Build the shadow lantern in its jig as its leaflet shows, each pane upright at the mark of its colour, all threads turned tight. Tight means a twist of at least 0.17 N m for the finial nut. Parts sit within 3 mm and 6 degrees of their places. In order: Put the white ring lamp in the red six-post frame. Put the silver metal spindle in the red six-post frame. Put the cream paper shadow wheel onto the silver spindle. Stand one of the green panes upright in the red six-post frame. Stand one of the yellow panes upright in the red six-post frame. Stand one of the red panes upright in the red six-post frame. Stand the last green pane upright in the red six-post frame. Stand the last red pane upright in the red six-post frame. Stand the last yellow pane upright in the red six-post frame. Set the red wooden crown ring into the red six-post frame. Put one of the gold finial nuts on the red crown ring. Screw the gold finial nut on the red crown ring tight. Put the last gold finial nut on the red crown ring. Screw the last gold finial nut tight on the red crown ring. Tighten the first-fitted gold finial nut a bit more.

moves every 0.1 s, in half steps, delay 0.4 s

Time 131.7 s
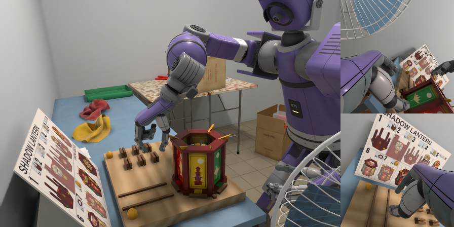C519 R480575399501600500401501486021t515522624i515571625m506543574r490540566e517513476 L561591387417507556555489583070t515496624i521411626m504411625r488410622e677583420

R471546460498460502500e506582479
R469548462498462502500e518580469
R471546464500466500500e536562451
R476542468500470500500
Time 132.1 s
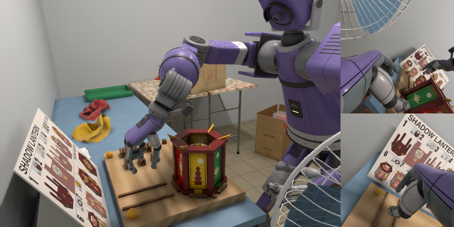C519 R475583392501600500407501464022t515521624i515572625m506544574r490540566e517520473 L561591387417507556555489583070t515496624i521411626m504411625r488410622e677583420

R486540477498480500500
R493532488498490502500
R498520498
hold
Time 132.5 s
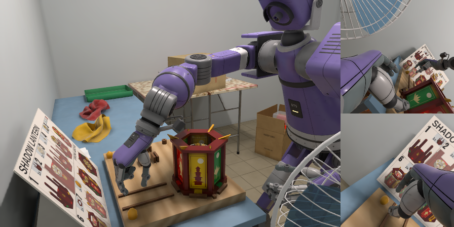C519 R468594384501600501421501439022t515521624i515573625m506544574r490540566e524537462 L560591387417507556555489583070t515496624i521411626m504411625r488410622e677583420

hold
hold
R500512498
R498524500500502500500
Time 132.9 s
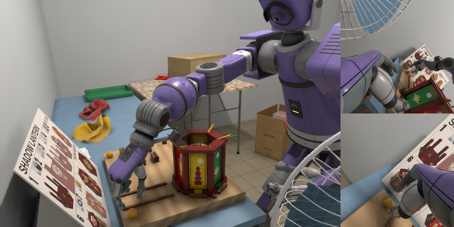C519 R467599382500600500425501433022t515521624i515573625m506544574r490540566e528540458 L561591387417507556555489583070t515496624i521411626m504411625r488410622e677583420

R502532502
R500522502
hold
hold
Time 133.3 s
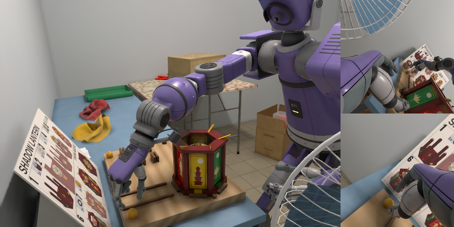C519 R467601382500600500425500433022t515521624i515573625m506544574r490540566e531541455 L561591387417507556555489583070t515496624i521411626m504411625r488410622e677583420

R500498500
hold
Re492500507
R502500502 B501500500
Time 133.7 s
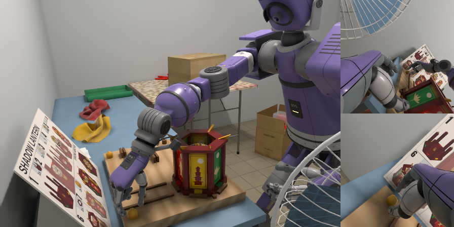C519 R467604382500600500425500434022t515521624i515573625m506544574r490540566e532543455 L561591387417507556555489583070t515496624i521411626m504411625r488410622e677583420

R506500504 B504500500
R512500505 B507500500
R515502507 B509500500
R517502507 B509500500
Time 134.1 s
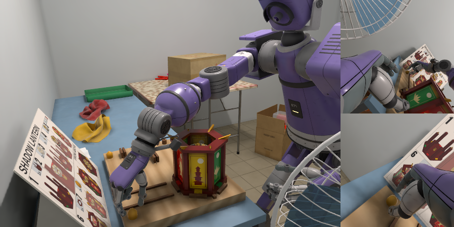C519 R467604382500600500425500434022t515521624i515573625m506544574r490540566e530542457 L561591387417507556555489583070t515496624i521411626m504411625r488410622e677584420

R519500507 B509500500
R519500507 B509500500
R515500507 B508500500
R508500503 B505500500
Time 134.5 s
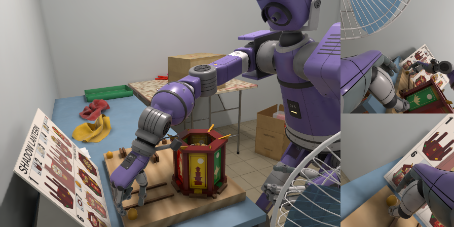C519 R467604382500600500425500434022t515521624i515573625m506544574r490540566e522542462 L558591386417507556555489583070t515496624i521411626m504411625r488410622e674583419

hold
hold
hold
hold
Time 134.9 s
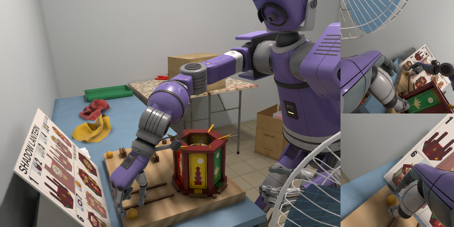C519 R467604382500600500425500434022t515521624i515573625m506544574r490540566e514540466 L555591385417507556555489583070t515496624i521411626m504411625r488410622e671583418

hold
R498508500
R498516500t500503500i500499500
R498522498t500505500i500496500
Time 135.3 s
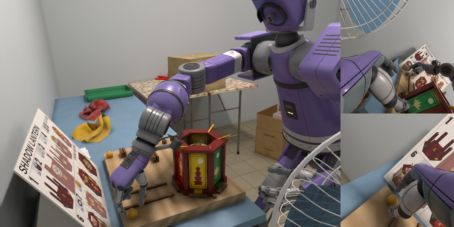C519 R467604382500600500425500434022t515521624i515573625m506544574r490540566e514540466 L555591385417507556555489583070t515496624i521411626m504411625r488410622e671583418

R498520498t500505500
Rt500504500i500496500
R500502500t500504500i500496500
Rt500504500
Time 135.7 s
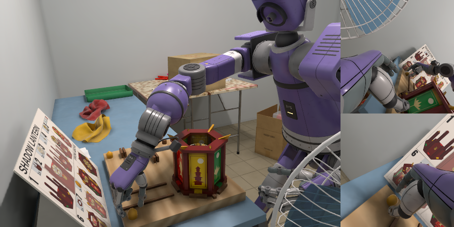C519 R467605382500600500425500434022t515521624i515572625m506544574r490540566e515541466 L555591385417507556555489583070t515496624i521411626m504411625r488410622e671583418

Rt500504500i500496500
Rt500499500i500499500
Rt500503499i500497499m500500499r500500499
Rt501508498i501493498m500500497r500500497
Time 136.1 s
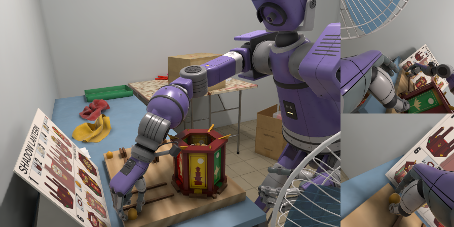C519 R467608382500600500425500434014t515527624i516568625m506544574r490540566e516543465 L555591385417507556555489583070t515496624i521411626m504411625r488410622e671583418

Rt501512497i501490498
Ri501491498m500500497r500500497
Ri501490497m500500497r500500497
R500498500t500511497i501489497m500500497
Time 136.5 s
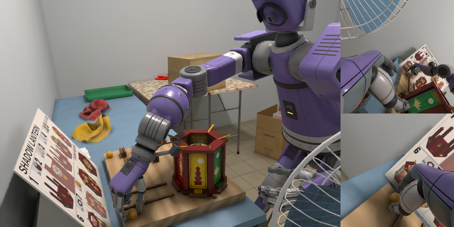C519 R467608382500600500425500434011t515529624i515566625m506544574r490541566e516543465 L555591385417507556555489583070t515496624i521411626m504411625r488410622e671583418

R502484500m500500497r500500497e495502508
R506464502500498500500m500500497e487496519
R521440508500494500500t501511497m500500497r500501497
R535420515500490500500
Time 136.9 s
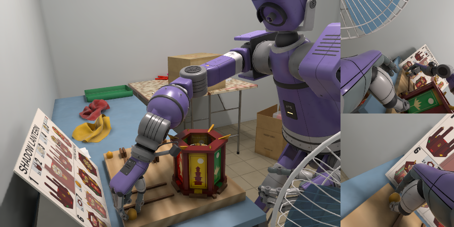C519 R467608382500600500425500434009t515530624i515565625m506544570r490541562e516543465 L555591385417507556555489583070t515496624i521411626m504411625r488410622e671583418

R548408518500486500500m500500497r500501498
R552406520500486498500
R556406522502486498500m500501498r500501498
R562412523502486498500
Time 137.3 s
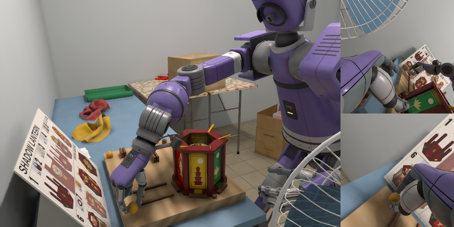C519 R469601382500600500426500433009t515530624i515565625m507544566r490541559e513541469 L555591385417507556555489583070t515496624i521411626m504411625r488410622e671583418

R570416525502484498500
R576424528500486498500
R583432532500486498500
R589444533502486498500
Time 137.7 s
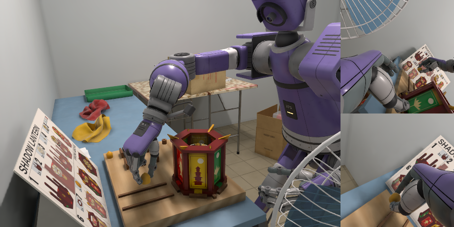C519 R479583387500600500432500426009t515530624i515565625m507544563r490542557e507530479 L555591385417507556555489583070t515496624i521411626m504411625r488410622e671583418

R595466535502484498500
R599490535502484498500
R595512535502486498500
R583526532502488498500
